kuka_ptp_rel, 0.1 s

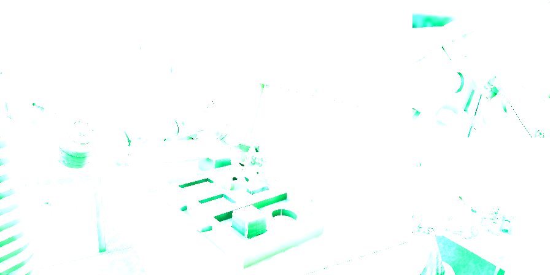R joints 19 48 71 7 -61 5, 446 -704 92, -22 -54 -81, 93 -38 1, 44, tips 14 6 124, 14 86 126, 6 44 65, -10 42 57, -22 41 52. Torso joints 376. Base. Camera -372 -1130 495, 77 55 -31, 59 -81 2

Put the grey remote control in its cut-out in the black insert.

PTP_REL {A1 -0.13, A2 0.27, A3 2.73, A4 0.99, A5 -4.15, A6 3.93}
GRIP(43.3)
SET_middle({middle_x 0.0, middle_y 0.3, middle_z 1.6})
SET_ring({ring_x 0.0, ring_y -0.2, ring_z 1.2})
